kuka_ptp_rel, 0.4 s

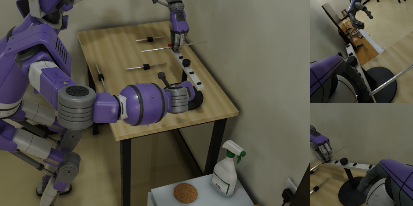R joints -30 114 57 91 157 -51 -17, 531 -206 193, -34 66 -67, 89 46 0, 39, tips 15 20 125, 21 74 126, 4 74 125, -12 75 122. L joints 144 39 -108 78 132 -61 -49, 597 117 184, -1 0 -100, -21 98 1, 24, tips 16 -26 123, 23 -65 125, 8 -65 124, -11 -43 57. Torso joints 272. Base. Camera 323 -1203 997, 12 75 -65, 99 -11 5

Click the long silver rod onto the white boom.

R: GRIP(39.5)
L: GRIP(32.2)
L: SET_thumb({thumb_x -1.1, thumb_y -0.3, thumb_z 1.2})
L: SET_index({index_x 1.1, index_y -0.9, index_z 0.7})
L: SET_middle({middle_x -1.7, middle_y -1.5, middle_z 1.0})
L: SET_ring({ring_x 0.9, ring_y 1.9, ring_z 6.1})
